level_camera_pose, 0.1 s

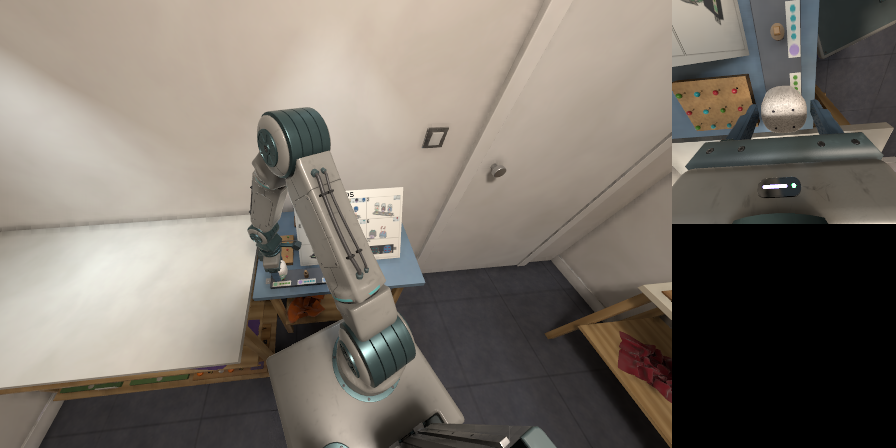R -210 724 417, 0 100 0, 9 0 -100, 75. Camera 816, 0 75 66, 100 0 0
R447681354500600500509500400075

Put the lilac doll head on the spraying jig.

R447678354
